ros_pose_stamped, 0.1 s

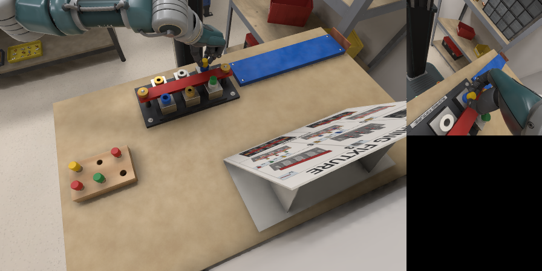R 313 -78 940, 0 0 -100, -35 94 0, 12, tips 15 31 124, 23 58 125, 5 58 125, -10 43 56, -22 42 51. Base. Camera 757 -259 1386, -43 17 -89, 37 93 0
pose: {position: {x: 0.3126, y: -0.0781, z: 0.9395}, orientation: {x: 0.176, y: -0.984, z: -0.002, w: 0.001}}
gripper: {position: 0.0122}
thumb: {thumb_x: 0.0146, thumb_y: 0.0312, thumb_z: 0.1243}
index: {index_x: 0.0235, index_y: 0.0583, index_z: 0.1253}
middle: {middle_x: 0.0055, middle_y: 0.0584, middle_z: 0.1255}
ring: {ring_x: -0.0102, ring_y: 0.0426, ring_z: 0.0556}
little: {little_x: -0.0218, little_y: 0.0419, little_z: 0.0506}
base: {forward: 0.0000, left: 0.0000, turn_left: 0.000}

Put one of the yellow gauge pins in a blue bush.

pose: {position: {x: 0.3125, y: -0.0781, z: 0.9352}, orientation: {x: 0.177, y: -0.984, z: -0.002, w: 0.000}}
gripper: {position: 0.0000}
thumb: {thumb_x: 0.0142, thumb_y: 0.0430, thumb_z: 0.1211}
index: {index_x: 0.0227, index_y: 0.0545, index_z: 0.1241}
middle: {middle_x: 0.0054, middle_y: 0.0505, middle_z: 0.1217}
ring: {ring_x: -0.0103, ring_y: 0.0429, ring_z: 0.0552}
little: {little_x: -0.0213, little_y: 0.0417, little_z: 0.0509}
base: {forward: 0.0001, left: 0.0000, turn_left: 0.000}
